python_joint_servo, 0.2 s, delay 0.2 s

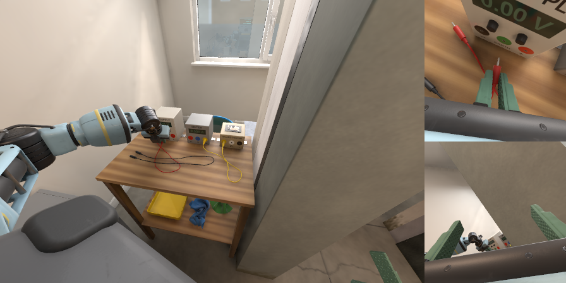R joints -5 31 -8 143 -5 17 -122, 351 -165 202, 69 55 47, 72 -56 -41, 110. L joints 96 71 -76 93 -123 70 -123, 572 527 54, 39 28 -88, 49 -87 -6, 11. Torso joints 389. Base. Head 28 39. Camera 196 40 503, 69 36 -63, 47 -88 0
right.servo_j([-0.079, 0.549, -0.131, 2.502, -0.093, 0.303, -2.133])
right.gripper.move(0.110)
left.servo_j([1.677, 1.231, -1.321, 1.626, -2.149, 1.217, -2.149])
left.gripper.move(0.011)
torso.move(0.389)
base.move(0.000, 0.000, 0.000)
head.move(0.487, 0.682)

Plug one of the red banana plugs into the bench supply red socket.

left.servo_j([1.677, 1.192, -1.320, 1.602, -2.111, 1.159, -2.337])
left.gripper.move(0.000)
